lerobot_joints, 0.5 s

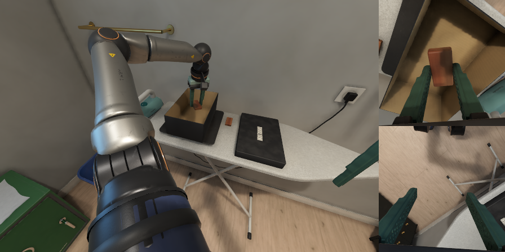R joints 123 5 -85 84 -57 100 -97, 345 36 1193, 0 0 -100, 0 100 0, 80. L joints 4 116 -16 91 -75 76 -103, 347 591 1053, 4 19 -98, -99 17 -1, 34. Torso joints 372. Camera 75 77 1402, 32 69 -64, 91 -42 0
{"right_j1.pos": 123.2, "right_j2.pos": 5.2, "right_j3.pos": -85.4, "right_j4.pos": 84.2, "right_j5.pos": -57.4, "right_j6.pos": 99.8, "right_j7.pos": -96.8, "right_grip.pos": 100, "left_j1.pos": 4.2, "left_j2.pos": 115.6, "left_j3.pos": -16.2, "left_j4.pos": 91.1, "left_j5.pos": -75.2, "left_j6.pos": 75.8, "left_j7.pos": -103.2, "left_grip.pos": 43, "t1.pos": 372.4}

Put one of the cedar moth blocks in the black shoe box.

{"right_j1.pos": 123.2, "right_j2.pos": 5.3, "right_j3.pos": -85.4, "right_j4.pos": 84.3, "right_j5.pos": -57.4, "right_j6.pos": 99.8, "right_j7.pos": -96.7, "right_grip.pos": 100, "left_j1.pos": 4.0, "left_j2.pos": 108.0, "left_j3.pos": -27.4, "left_j4.pos": 92.9, "left_j5.pos": -83.7, "left_j6.pos": 64.2, "left_j7.pos": -100.5, "left_grip.pos": 34, "t1.pos": 372.4}
